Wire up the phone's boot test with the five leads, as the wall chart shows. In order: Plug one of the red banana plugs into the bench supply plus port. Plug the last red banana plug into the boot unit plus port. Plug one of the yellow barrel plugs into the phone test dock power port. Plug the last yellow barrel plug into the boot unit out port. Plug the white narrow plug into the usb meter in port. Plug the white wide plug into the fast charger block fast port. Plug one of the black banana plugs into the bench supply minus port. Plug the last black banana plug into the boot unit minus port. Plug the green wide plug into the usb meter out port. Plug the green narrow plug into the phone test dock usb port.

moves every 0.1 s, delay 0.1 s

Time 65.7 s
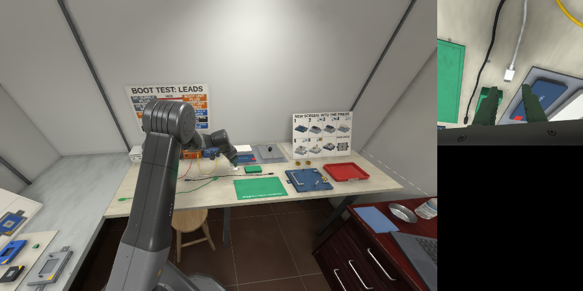C537 R524653410535592520450500587032e471543333

R499499500
hold
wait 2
R501507501500504500500
R502515503500507500500
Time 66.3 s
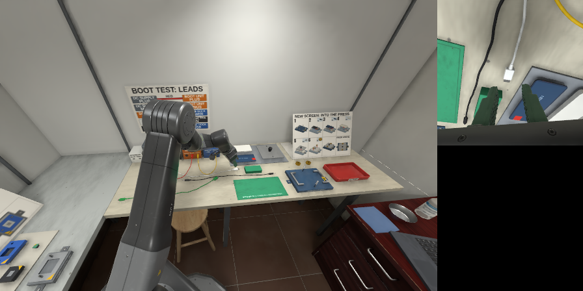C537 R524654410535592519452500588032e471544334

R503518503500510500500
R504517502500512499500
R505517501501512499500
R505517500501512500500
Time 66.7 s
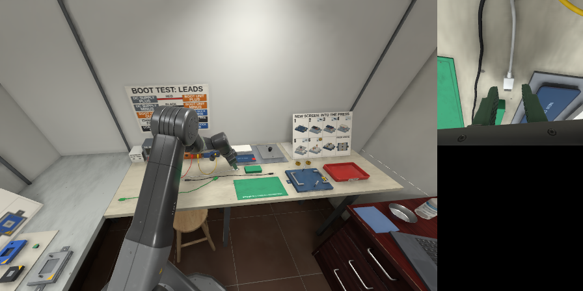C537 R526662411539591513468500595032e472551339

R504513499500511500500
R502508500500508500500
R501503499500505500500
hold
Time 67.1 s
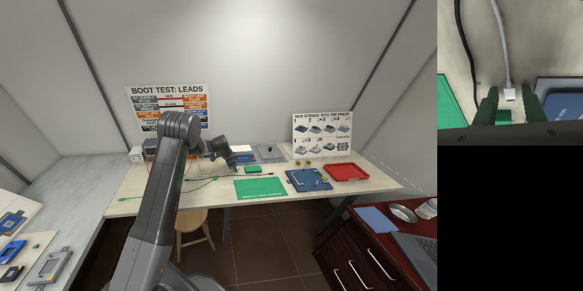C537 R527667411540591508480500598032e473555343

hold
R499499499500500500468
hold
hold
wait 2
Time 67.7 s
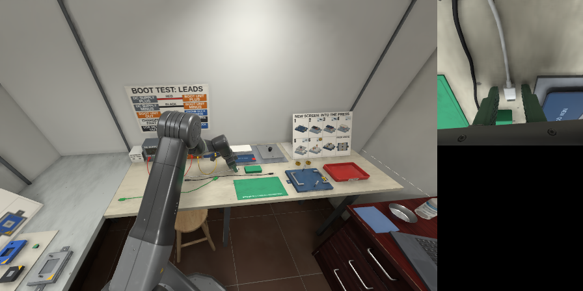C537 R527666411540591508480500598015e473555343

hold
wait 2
R499491500500496500500
R497481500500493500500
R492472499500491500500
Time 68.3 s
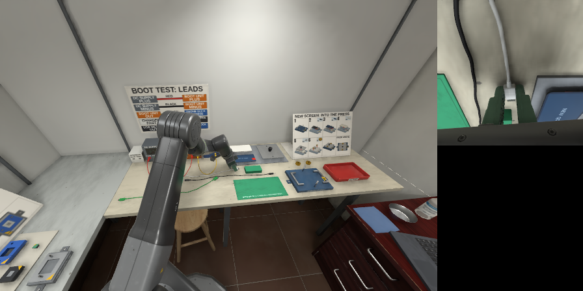C537 R527664412539591509476500597015e472552340

R485468499500489500500
R474465499500488500500
R464464499500488500500
R457468498500488500500
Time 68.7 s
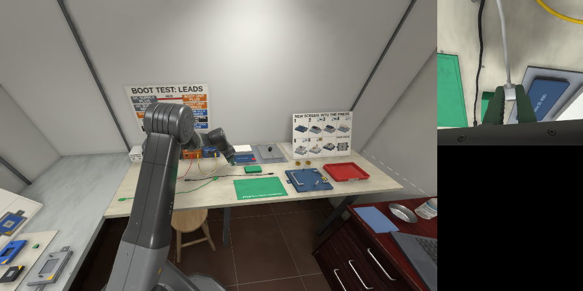C537 R518650412537591516461500592015e465541332

R454473497500488500500
R451478497500489500500
R449482498500489501500
R448486498499488501500
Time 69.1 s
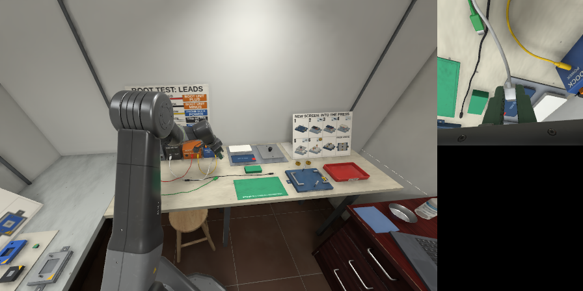C537 R498639411534591522445500584015e456533324

R448488497499488500500
R447490497500488500500
R446492497500488501500
R446495497500488501500
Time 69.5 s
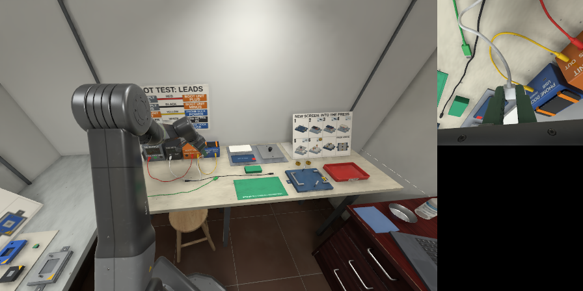C537 R475634410530591528431501572015e446529318

R447497497500488500500
R447498497500488500500
R446500497500489501500
R446502497500489501500
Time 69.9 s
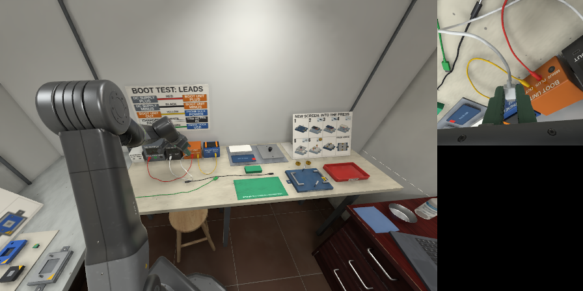C537 R451633409524591532419501559015e438528314

R446503497500488501500
R446505498500488500500
R447506498500488500500
R447508498500488501500
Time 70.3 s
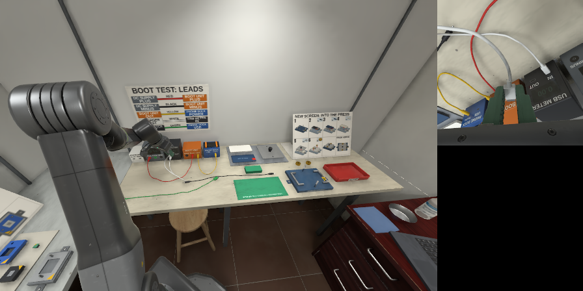C537 R428635409518591536410501544015e429529314

R447509499500488501500
R448511500500488501500
R449514501500488500500
R449516503501488500500
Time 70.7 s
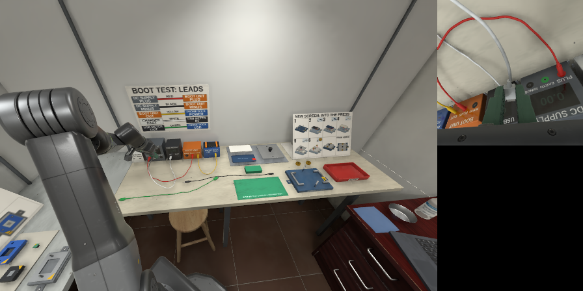C537 R405640409511592538404500527015e419534316

R450518504500488501500
R453521507500488501500
R458523511500488501500
R467524513500488501500
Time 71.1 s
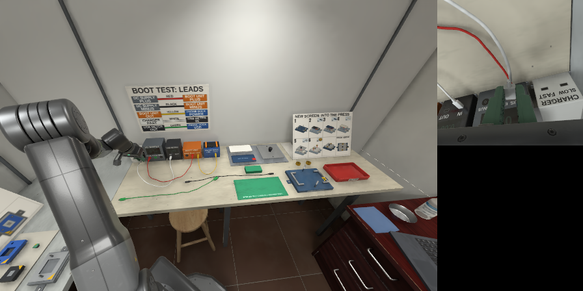C537 R383649412504592540400501509015e409543321

R477521515501488500500
R487516514501490500500
R494511512500492501500
R499505506
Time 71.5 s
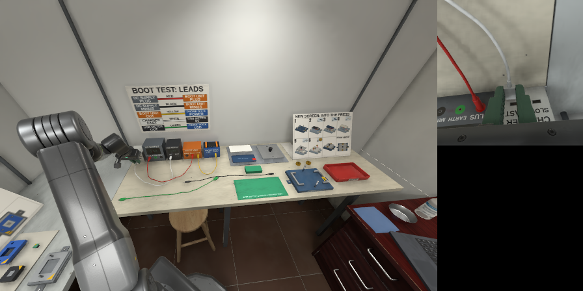C537 R374658419498592540400500493015e405550327

R500501501
hold
R500499499
hold
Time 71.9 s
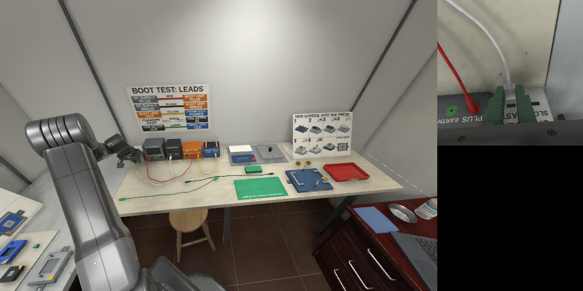C537 R374659420496592540400500490015e405551328

hold
R501498502501499499500
R501498506
R500498507
R500498507
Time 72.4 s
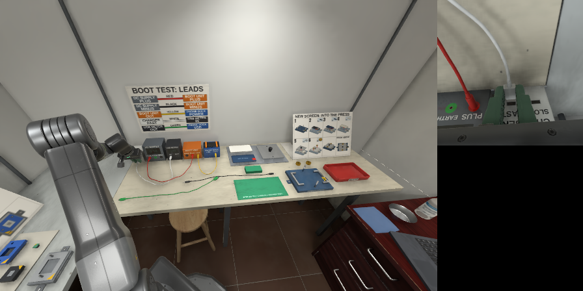C537 R374659422496592540401501490015e405552329

R500499506
R499499507
R499499509
R499499510
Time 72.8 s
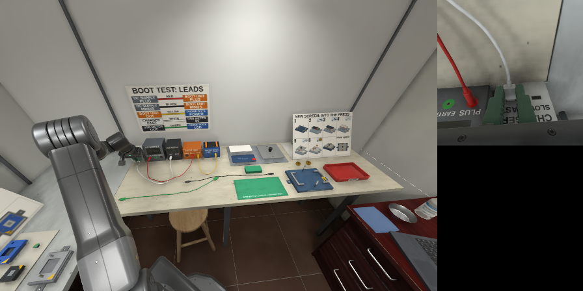C537 R374659425497592539401501490015e404554331

R499499509
hold
hold
R500499502
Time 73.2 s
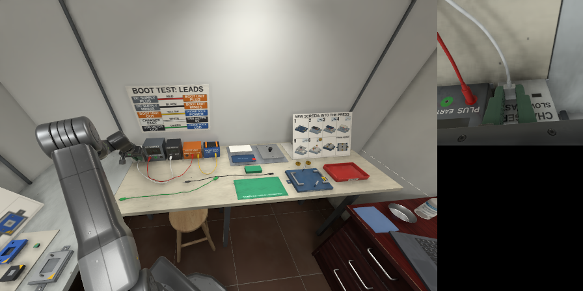C537 R374659426497592539401501490015e404555332

R500499499
R500499498
hold
hold
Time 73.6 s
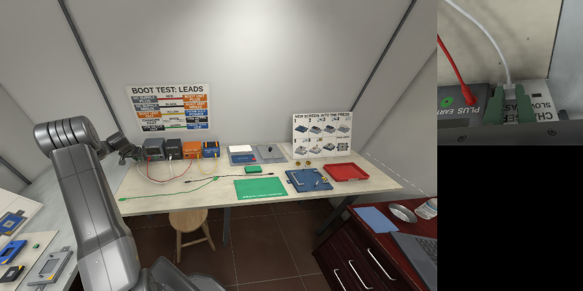C537 R374659425496592540401501490015e405554330

R501499499500500500513
hold
hold
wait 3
R502495496500497500500
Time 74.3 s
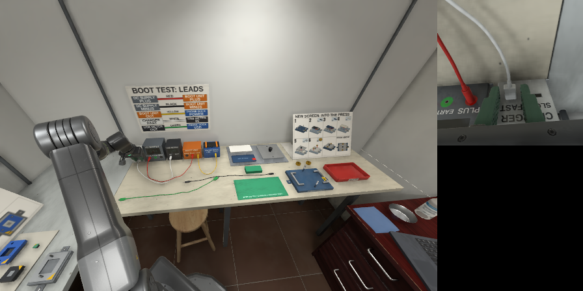C537 R374659425497592540401501490028e405554330

R504488493500493500500
R512483489500488501500
R521483485500485501500
R531485482500483500500
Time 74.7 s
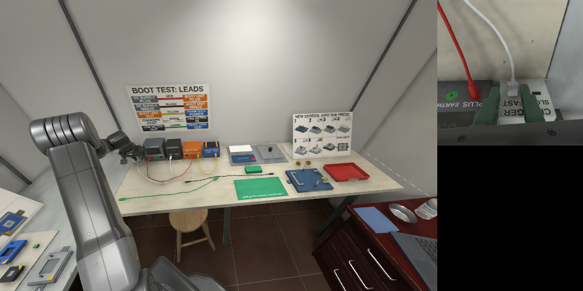C537 R378654422491592539403500477028e411546327

R538488480500482500500
R543491479500482500500
R545494480500482499500
R545496481500482499500
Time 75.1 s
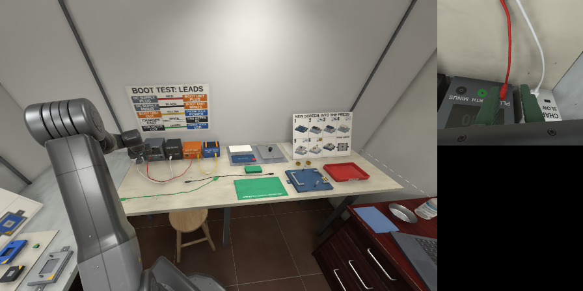C537 R394650414480591536412500452028e423537322

R545497481500482500500
R545498481500482500500
R546499481499482500500
R546499481499482499500
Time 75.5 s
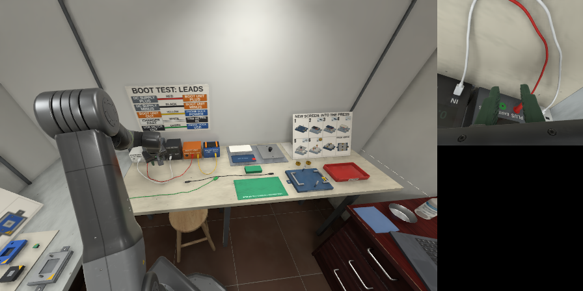C537 R414649406472591530429500430028e436532320

R546500481500482499500
R546501481500482500500
R546502482500482500500
R546502482500482500500
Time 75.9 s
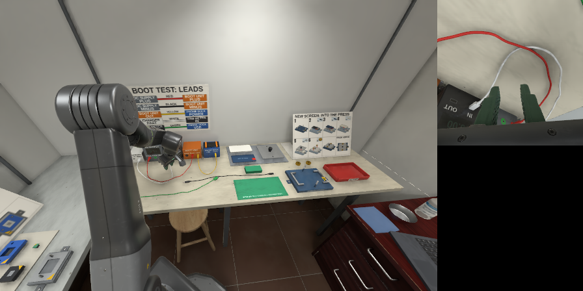C537 R434650398465591521450500414028e448530320

R546503482500482499500
R543504483500482499500
R537504484499482500500
R529504487499484500500
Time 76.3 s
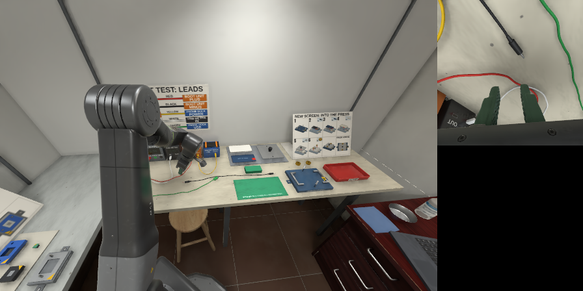C537 R453651391461591511475501403028e458532321

R521504490500486499500
R513502493500490499500
R506501497
R501500499
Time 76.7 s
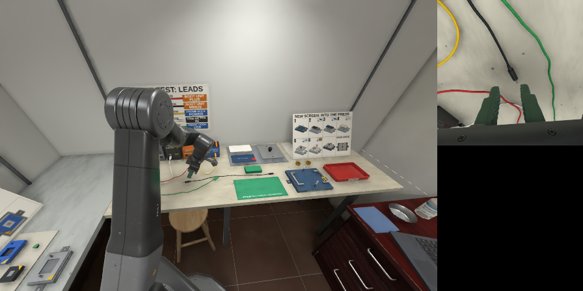C537 R462652387460591503493500400028e461533323

hold
hold
R496507500500497500500
R492515500500493500500
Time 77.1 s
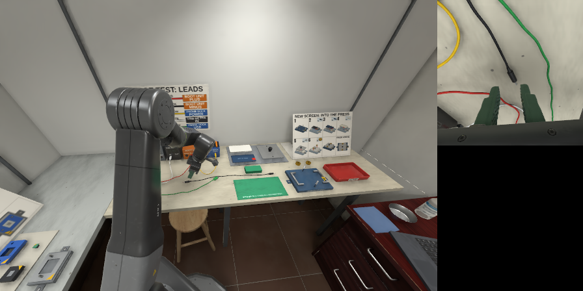C537 R461653388460592503493500400028e461534324

R490518499500491500500
R491517499501490500500
R492518498501489500500
R493517498500489500500
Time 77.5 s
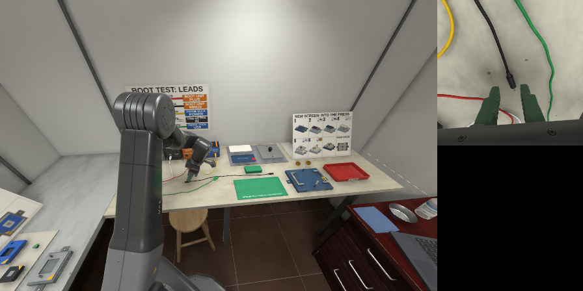C537 R458661387460592497507500400028e459539330

R495513498500490500500
R497508498500492500500
R499504498
hold
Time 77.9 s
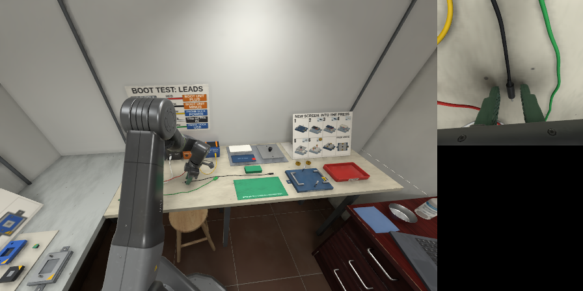C537 R456666387460591492521500402028e459542334

hold
R500499499500500500472
hold
hold
hold
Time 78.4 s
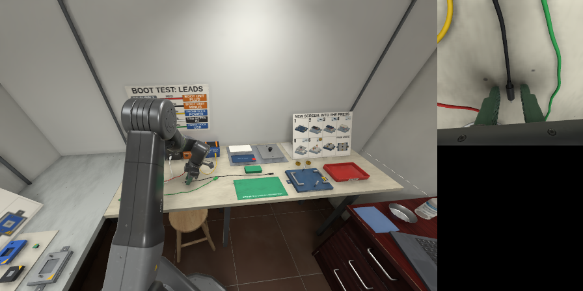C537 R456666387460591491521500402015e459542334

R499499499
hold
hold
hold
R498491500500505500500
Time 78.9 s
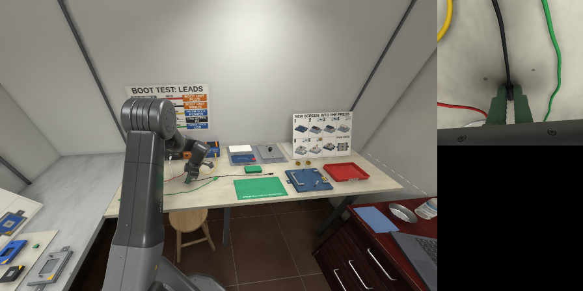C537 R456666387460591491521500402009e458542334

R495483502500511500500
R490480505501516500500
R484481508500518500500
R480483510500519500500
